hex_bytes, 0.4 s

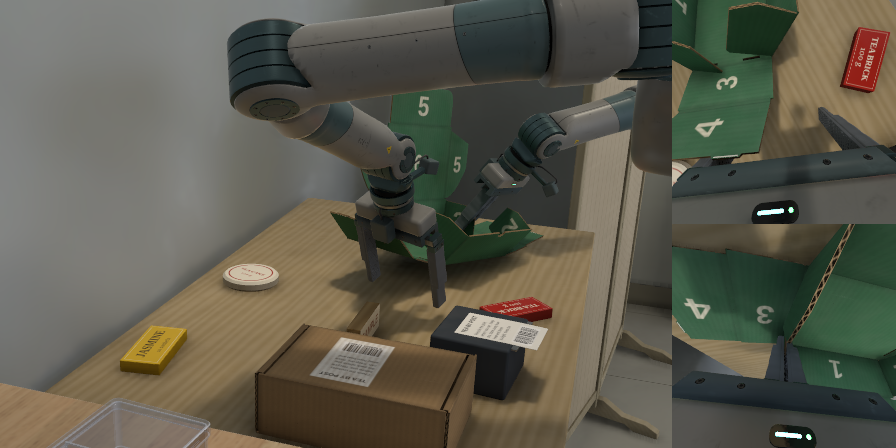R 270 543 1681, -54 82 22, -59 -18 -79, 2. L 133 536 1337, 18 94 30, 76 6 -65, 126. Base. Camera 573, 1 31 95, 100 -3 0

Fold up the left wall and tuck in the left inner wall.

81C83981B9807C56E5FFFA8F80D81886D8136D004C800800800
